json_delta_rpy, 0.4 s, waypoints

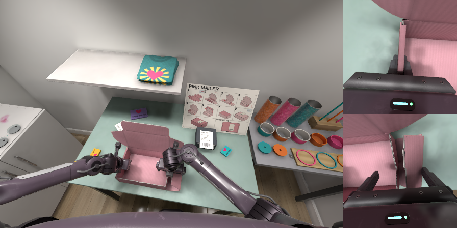R 361 10 74, 9 2 -100, -14 -99 -4, 110. L 419 266 22, 39 -6 -92, -16 -99 -1, 10. Base. Camera 125 0 836, 62 2 -78, 2 -100 0

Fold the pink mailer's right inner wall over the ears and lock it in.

{"right": {"position": {"x": 7.1, "y": 48.2, "z": 25.5}, "rotation": {"roll": 1.4, "pitch": -0.5, "yaw": 0.2}}, "left": {"position": {"x": -1.2, "y": -1.5, "z": -11.0}, "rotation": {"roll": -0.8, "pitch": -1.1, "yaw": -0.7}, "grip": 0.08}, "base": {"forward": -0.3, "left": 0.0, "turn_left": 0.0}}
